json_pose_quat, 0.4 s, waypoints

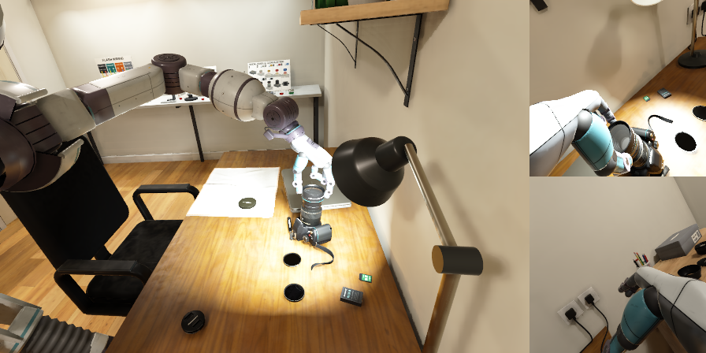R 460 -577 917, 88 32 -35, 39 -90 17, 119, tips 21 -14 152, 30 130 154, 6 130 155. L 773 239 901, -9 -5 -99, -86 51 5, 40, tips 25 -17 153, 21 -100 154, 9 -56 78. Base. Camera 571 -462 1348, 7 88 -47, 99 -13 -9
{"right": {"position": [0.460, -0.577, 0.917], "rotation": [0.046, -0.793, -0.215, -0.568], "gripper": 0.119, "thumb": [0.021, -0.014, 0.152], "index": [0.030, 0.130, 0.154], "middle": [0.006, 0.130, 0.155]}, "left": {"position": [0.773, 0.239, 0.901], "rotation": [0.051, 0.493, -0.868, 0.002], "gripper": 0.040, "thumb": [0.025, -0.017, 0.153], "index": [0.021, -0.100, 0.154], "middle": [0.009, -0.056, 0.078]}, "base": [0.000, 0.000, 0.000]}

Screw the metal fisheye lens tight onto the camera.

{"right": {"position": [0.460, -0.577, 0.916], "rotation": [0.047, -0.793, -0.215, -0.568]}, "left": {"position": [0.775, 0.240, 0.897], "rotation": [0.051, 0.267, -0.962, 0.021], "gripper": 0.025, "thumb": [0.022, -0.032, 0.151], "index": [0.023, -0.083, 0.153]}}
